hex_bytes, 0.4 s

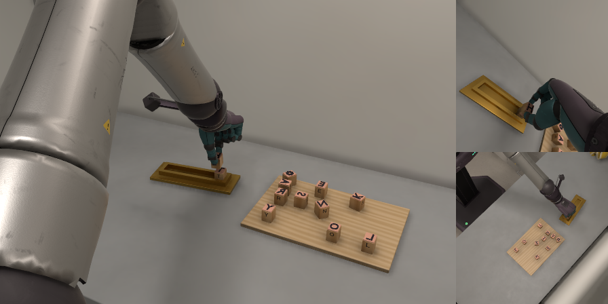R -35 510 872, 3 99 12, 27 -12 96, 9, tips 15 30 124, 15 63 126, 7 45 63, -10 43 56, -22 42 51. Base. Camera 589, -1 50 87, 100 2 0

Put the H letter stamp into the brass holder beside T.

86B81982F7F57FB876FFF800800800800800800800800800800800800800800800800800800
